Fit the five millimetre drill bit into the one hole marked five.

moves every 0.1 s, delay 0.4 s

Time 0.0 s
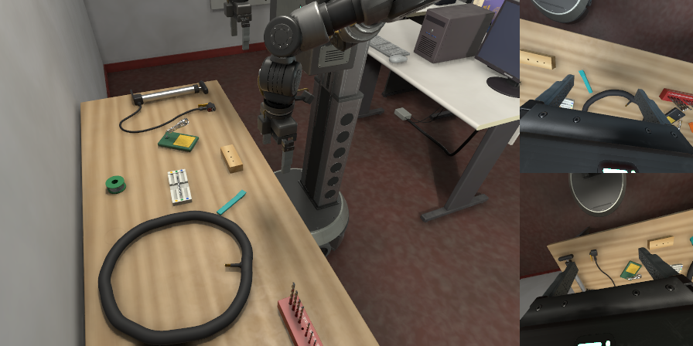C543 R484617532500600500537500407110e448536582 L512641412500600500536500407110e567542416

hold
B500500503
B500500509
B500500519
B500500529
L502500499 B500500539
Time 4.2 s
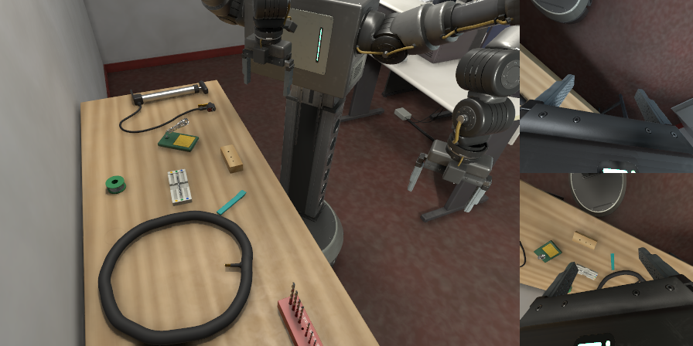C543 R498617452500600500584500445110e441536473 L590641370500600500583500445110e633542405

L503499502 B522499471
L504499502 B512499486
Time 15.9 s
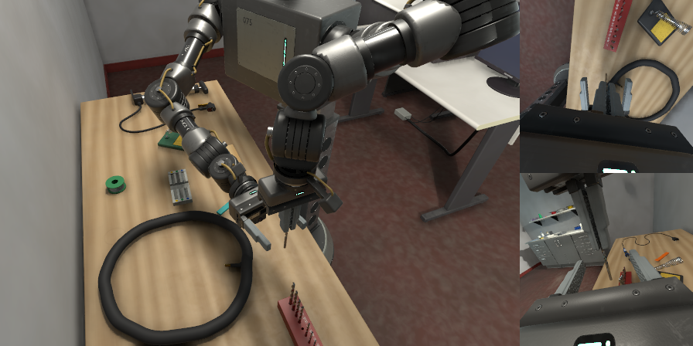C543 R516639349559501419419500441080e437629455 L515633350500600500409500458004e571539367

R471495503500495499500 L513502465
R473496502500495500500 L517509458
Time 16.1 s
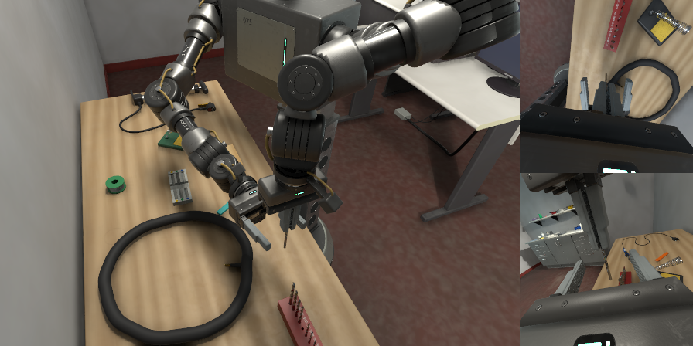C543 R514639349559501419419500441080e436629456 L515633350500600500409500459004e571539367

R476497502500495500500 L518517457
R475496502500495500500 L517524459
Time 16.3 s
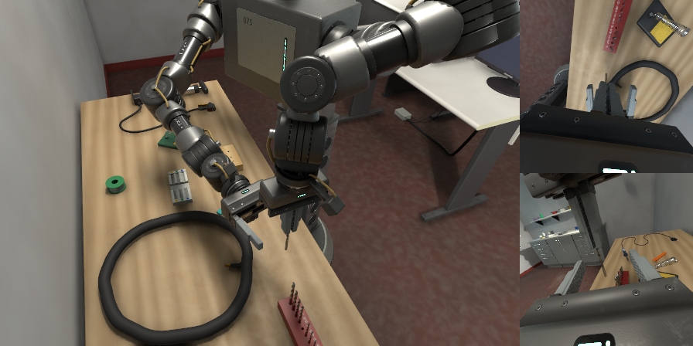C543 R509638350561501420420500439080e432628457 L517633346500600500409500458004e571539367

R474496503500495500500 L514530464
R477496503500494500500 L509538477
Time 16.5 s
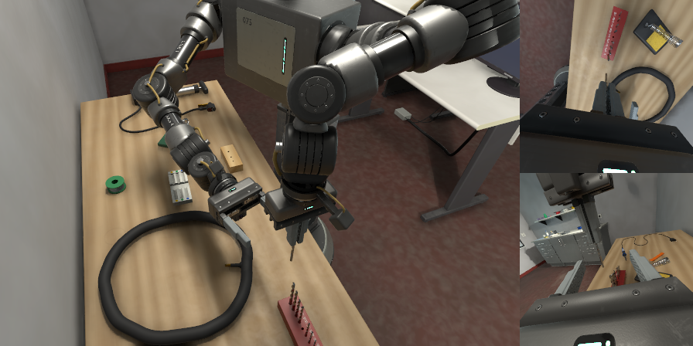C543 R504637350563500422422500437080e429627458 L519634340500600501409500458004e572540366

R483497503500493500500 L504544489
R491498502500493500500 L502544497
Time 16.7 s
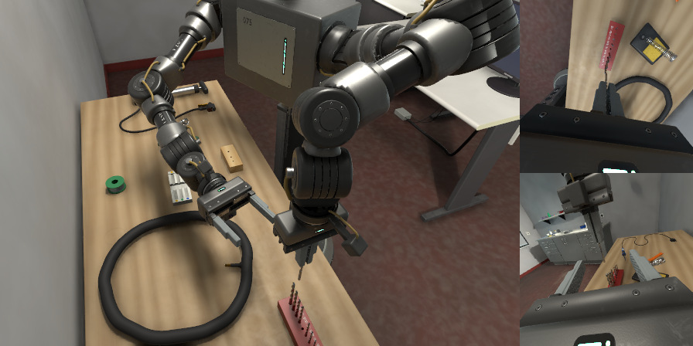C543 R498637351566501425425500434080e424625459 L523639330500600501409500458004e571545364

R498499502500493500500 L501539500
R501499501500494500500 L500530501e497520492
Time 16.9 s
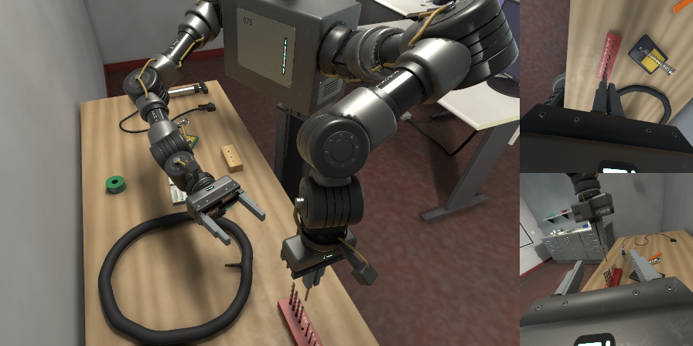C543 R493636351569501427427500431080e422623460 L525646324500600501409500458004e569549361

R501500501500496500500 L499521501e498514495
R500500501 L500512501e499509497
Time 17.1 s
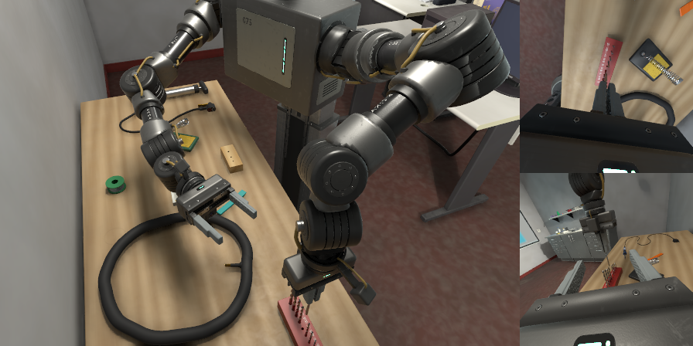C543 R491636352572501431431500428080e421622460 L526656323500600500409500458004e568554359

L500506501e499505498
L500502501e499503499
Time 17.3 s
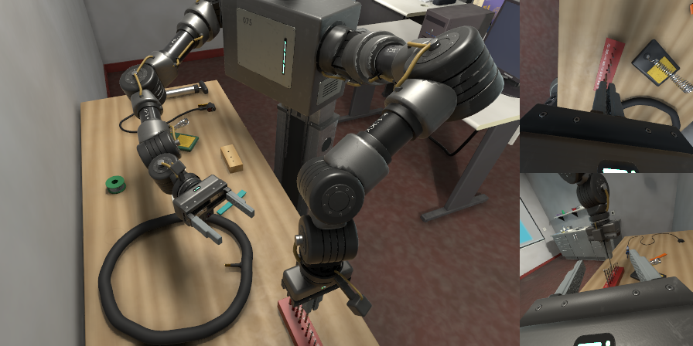C543 R491635352575501434434500425080e422621459 L526662323500600500409500459004e567559357

L500501500e499500500
Le499500500
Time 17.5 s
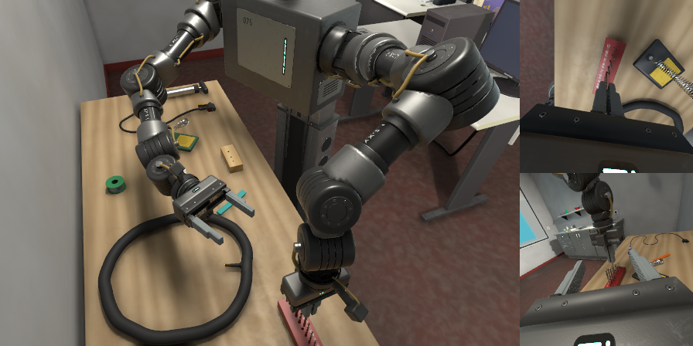C543 R491636352576501435435500424080e422621459 L526665323500600500409500458004e567560356

hold
hold
